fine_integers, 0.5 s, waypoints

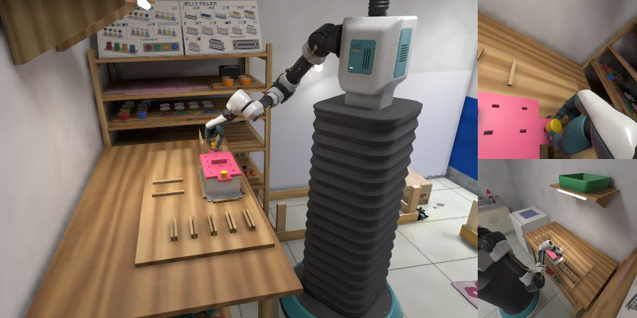R 326 -484 137, 1 -5 -100, 46 -89 5, 7, tips 16 32 124, 16 62 125, 7 45 63, -10 43 56, -21 40 53. Base. Camera 1171 526 630, -64 -66 -39, -71 70 -2
32632,-48440,13712,30059,7292,-102,705,1629,3160,12375,1620,6215,12518,680,4515,6291,-983,4288,5560,-2102,3998,5290,0,0,0

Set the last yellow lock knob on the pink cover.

32645,-48463,12461,29961,7261,-110,0,1802,4614,11959,1817,4717,12013,679,4528,6300,-999,4306,5515,-2039,3992,5331,-7,-7,1
